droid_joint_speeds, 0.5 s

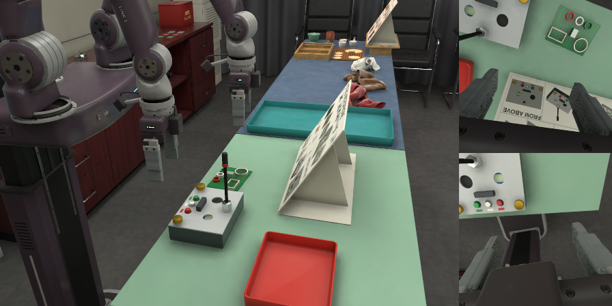R joints -5 1 43 120 0 16 5, 308 -171 1035, 0 0 -100, 0 -100 0, 94. L joints -16 28 17 100 0 34 16, 441 77 1060, 0 0 -100, 0 100 0, 94. Torso joints 841. Base. Camera 608 -917 1451, -18 88 -45, 98 19 -3

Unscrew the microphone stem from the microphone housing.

[0.01, 0.00, 0.00, 0.00, 0.01, 0.00, -0.02, 0.00, -0.01, 0.01, 0.00, -0.01, 0.00, 0.00, 0.01, 0.00, 0.000, 0.042, -0.039, 0.068]
